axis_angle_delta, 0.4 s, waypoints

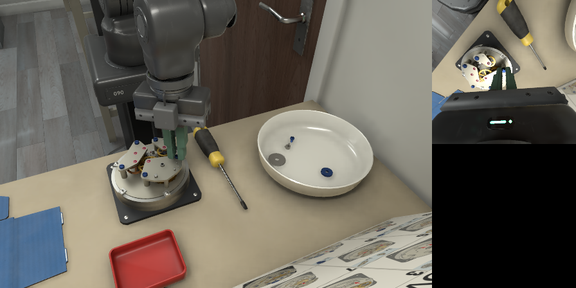R 564 -12 74, 8 -3 -100, 54 84 2, 7. Camera 975 -101 485, -68 27 -69, 36 93 1

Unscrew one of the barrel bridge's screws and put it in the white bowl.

position: 0.0 0.1 -0.1; rotation: -0.06 0.03 1.00 30.2; gripper: 2.2
